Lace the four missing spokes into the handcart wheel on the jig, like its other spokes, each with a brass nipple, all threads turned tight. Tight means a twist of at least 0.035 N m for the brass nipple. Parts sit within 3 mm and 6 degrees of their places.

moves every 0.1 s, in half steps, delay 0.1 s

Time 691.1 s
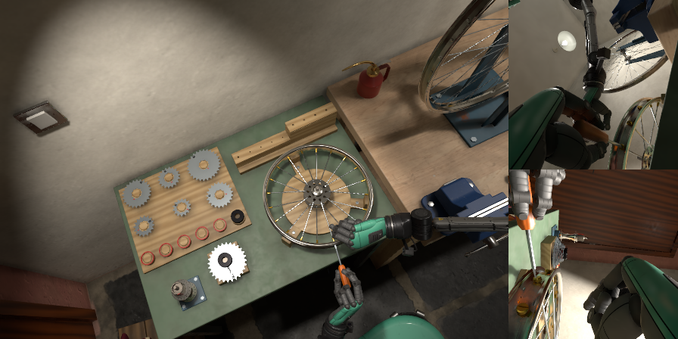C565 R524756317425543550436469430000t521544580i517548624m506544575r490540566l477539560e655716299 L531778289481479596424565499011t515468624i524441625m506443625r490457556l478458550e506751178

hold
L501500498503500500500
L503500500503498500500
L503500500503498500500
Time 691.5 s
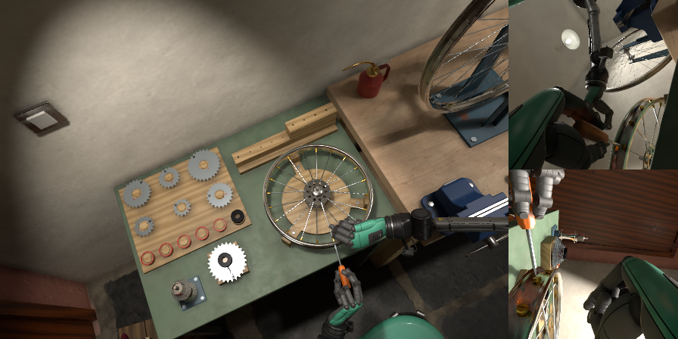C565 R524756317425543550436469430000t521544580i517548624m506544575r490540566l477539560e655716299 L531778288481478596426567501011t515468624i524441625m506443625r490457556l478458550e507751179

hold
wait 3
L499500502
hold
hold
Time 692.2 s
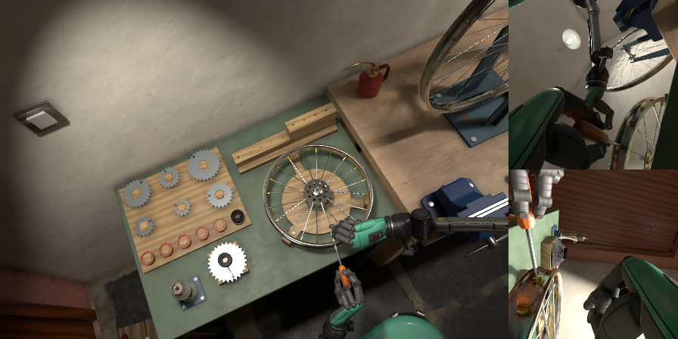C565 R524756317425543550436469430000t521544580i517548624m506544575r490540566l477539560e655716299 L531778288480477595426567501011t515468624i524441625m506443625r490457556l478458550e507751179

hold
L499500502
hold
hold
L502500501500500503500
